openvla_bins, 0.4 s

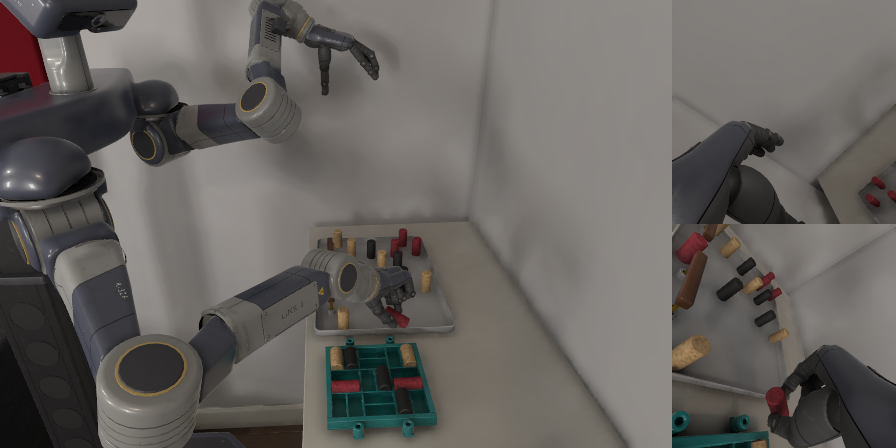R 108 168 857, 41 79 46, 39 -61 69, 8, tips 15 32 125, 15 64 125, 7 45 65, -10 42 58, -21 41 53. L 30 -318 1041, 33 80 50, -94 24 24, 96, tips 15 12 123, 21 -106 124, 4 -106 125, -13 -107 122, -28 -104 102. Base. Camera 1471, -2 -89 -45

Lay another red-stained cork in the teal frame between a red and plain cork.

130 149 90 79 104 62 0 128 128 128 128 128 128 128 128 128 128 128 128 128 128 128 128 128 128 128 128 128 255 128 128 128 128 128 128 128 128 128 128 128 128 128 128 128 128 128 128
